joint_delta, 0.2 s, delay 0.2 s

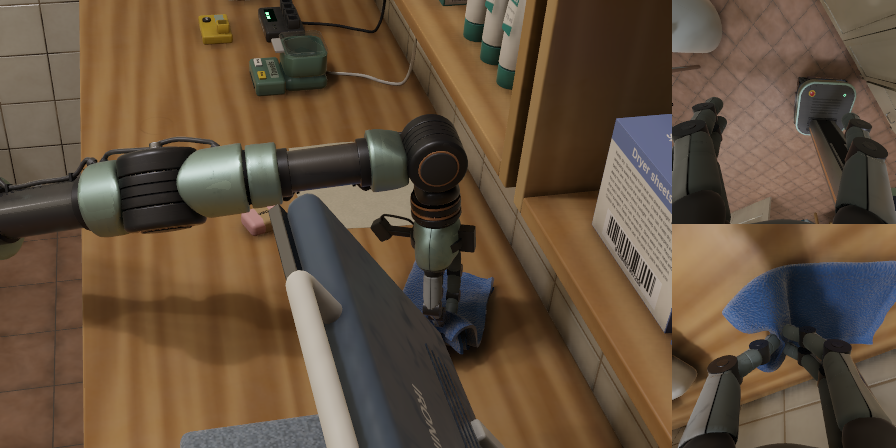R joints -29 118 30 -54 89 113, 361 -806 67, 5 -13 -99, 96 28 1, 2, tips 0 -13 145, 12 6 147, -12 6 148. L joints 14 125 138 -55 76 -51, 314 326 19, 0 0 -100, 0 -100 0, 126, tips 0 75 145, 12 -74 147, -12 -74 147. Torso joints 480. Camera -523 -1192 917, 68 42 -60, 55 -84 3

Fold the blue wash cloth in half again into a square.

R497525532532454538498t500510496i500491496m500490495 L501500501500500501500
